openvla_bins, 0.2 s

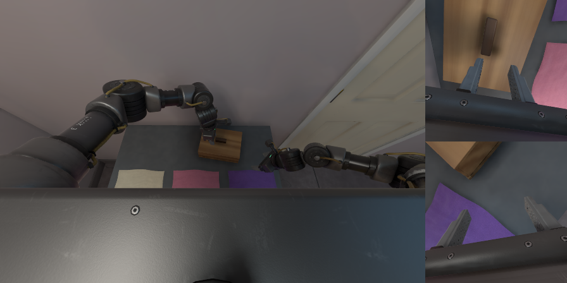R 239 99 771, -30 14 94, 71 -63 32, 88. L 2 -15 781, 14 47 87, -18 88 -44, 42. Base. Head 0 63. Camera 1620, 0 -45 -89

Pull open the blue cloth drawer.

128 128 128 128 128 128 204 125 128 127 128 128 128 97 128 128 128 128 128
